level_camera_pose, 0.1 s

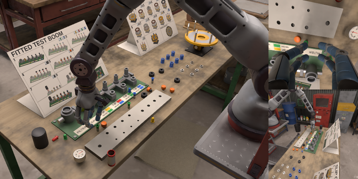R -144 698 716, 1 100 0, -47 0 -88, 25, tips 18 -20 146, 18 20 147, -18 20 147, -18 -20 147. Base. Camera 1576, 2 61 79, 100 -3 0
R464675429501600500453500412025t500500500i500500500m500500500r500500500 B500500500

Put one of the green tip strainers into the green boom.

R465675430501600500486500401025
